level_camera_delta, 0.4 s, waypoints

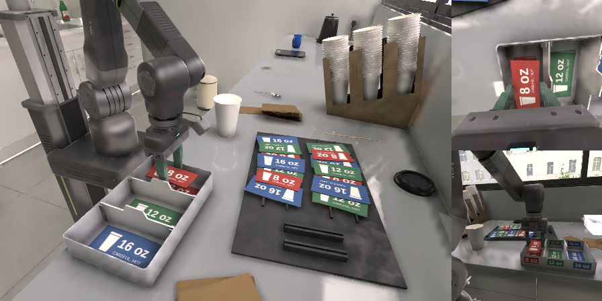R -115 386 486, 0 100 0, -35 0 -94, 56. Base. Camera 448, 2 55 83, 100 -4 0

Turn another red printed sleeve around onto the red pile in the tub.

R501537500500499500498 B500500500
